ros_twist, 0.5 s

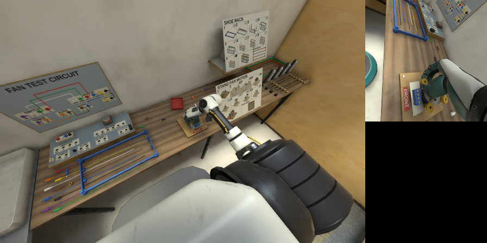R 422 -309 893, 0 -1 -100, 60 80 -1, 12, tips 16 33 123, 23 61 125, 5 61 124, -9 40 62, -21 39 56. Base. Head -29 55. Camera 53 -38 1553, 50 -28 -82, -49 -87 0

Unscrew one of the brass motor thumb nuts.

twist: {linear: {x: 0.004, y: -0.001, z: 0.002}, angular: {x: 0.01, y: -0.01, z: 1.30}}
gripper: {position: 0.000}
thumb: {thumb_x: -0.006, thumb_y: -0.022, thumb_z: 0.013}
index: {index_x: 0.002, index_y: 0.012, index_z: 0.007}
middle: {middle_x: 0.001, middle_y: 0.010, middle_z: 0.007}
ring: {ring_x: -0.001, ring_y: 0.000, ring_z: -0.006}
little: {little_x: -0.001, little_y: 0.003, little_z: -0.008}
cmd_vel: {linear: {x: 0.000, y: 0.000}, angular: {z: 0.000}}
head: {pan: 0.00, tilt: 0.00}
